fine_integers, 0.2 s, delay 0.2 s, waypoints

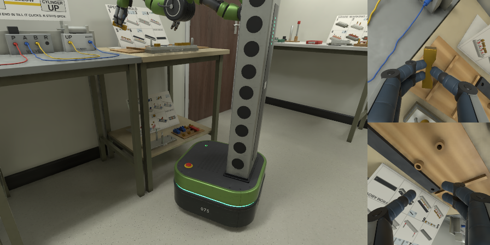R 455 -250 993, 49 -4 -87, -43 85 -29, 45, tips 0 -31 146, 12 30 147, -12 31 147. L 596 91 1002, 43 -10 -90, 22 -95 21, 5, tips 0 11 145, 12 -11 146, -12 -11 146. Base. Camera -309 1108 974, 42 -82 -39, -89 -46 1
45530,-25011,99269,-6994,25492,-2383,4462,0,-3122,14554,1151,3038,14651,-1152,3062,14681,59636,9068,100152,28841,3951,6304,455,0,1051,14453,1152,-1100,14637,-1151,-1128,14625,0,0,0

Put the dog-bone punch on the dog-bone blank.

45563,-25073,99235,-7070,25497,-2421,4488,0,-3120,14559,1152,3045,14645,-1151,3133,14676,58859,10962,99446,27982,5594,6974,0,0,-808,13566,1151,598,13838,-1152,572,13825,-8,-7,0
